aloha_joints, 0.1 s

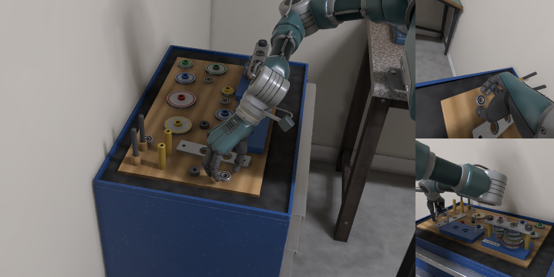R joints 63 30 -92 113 33 -61 54, 449 76 33, 0 0 -100, 76 65 0, 36, tips 15 21 125, 24 72 125, 6 72 125, -10 40 66, -21 39 60. Torso joints 863. Base. Camera 334 950 831, 14 -77 -62, -98 -21 3
[1.098, 0.518, -1.602, 1.978, 0.580, -1.067, 0.934, 0.37, 0.015, 0.021, 0.125, 0.024, 0.072, 0.125, 0.006, 0.072, 0.125, -0.010, 0.040, 0.066, -0.021, 0.039, 0.060, 0.863, 0.000, 0.000, 0.000]

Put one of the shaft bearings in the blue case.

[1.081, 0.517, -1.608, 1.965, 0.561, -1.053, 0.934, 0.28, 0.015, 0.027, 0.125, 0.024, 0.067, 0.125, 0.006, 0.067, 0.125, -0.010, 0.040, 0.067, -0.021, 0.039, 0.060, 0.863, 0.000, 0.000, 0.000]
